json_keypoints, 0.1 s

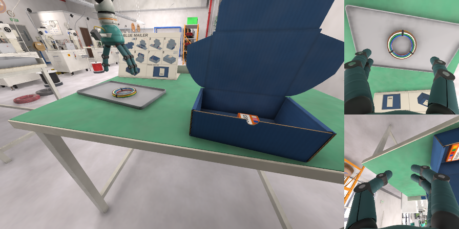R 431 -260 164, 41 -11 -91, 16 99 -5, 40, tips 0 -29 145, 12 28 146, -12 28 146. L 561 457 115, 0 0 -100, -9 100 0, 126, tips 0 73 146, 12 -72 147, -12 -72 147. Base. Head 25 32. Camera 188 38 209, 77 36 -53, 42 -91 0
{"right": {"points": [381.7, -246.9, 272.4, 426.0, -289.4, 165.1, 435.6, -230.6, 162.4], "thumb": [0.0, -29.1, 145.4], "index": [11.5, 27.7, 146.4], "middle": [-11.5, 27.7, 146.5]}, "left": {"points": [560.5, 456.2, 234.5, 554.4, 529.4, 114.8, 567.5, 383.9, 114.3], "thumb": [0.0, 73.2, 145.9], "index": [11.5, -72.1, 146.7], "middle": [-11.5, -72.0, 146.8]}, "base": [0.0, 0.0, 0.000], "head": [0.435, 0.557]}

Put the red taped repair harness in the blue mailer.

{"right": {"points": [382.1, -246.8, 272.0, 426.3, -289.1, 164.6, 435.8, -230.6, 161.9], "thumb": [0.0, -29.2, 145.4], "index": [11.5, 27.2, 146.2], "middle": [-11.5, 26.9, 146.4]}, "left": {"points": [559.3, 456.5, 218.5, 553.0, 529.9, 98.9, 566.2, 384.4, 98.1], "index": [11.5, -72.3, 146.2], "middle": [-11.5, -72.4, 146.1]}, "base": [0.0, -0.1, 0.000], "head": [0.433, 0.559]}
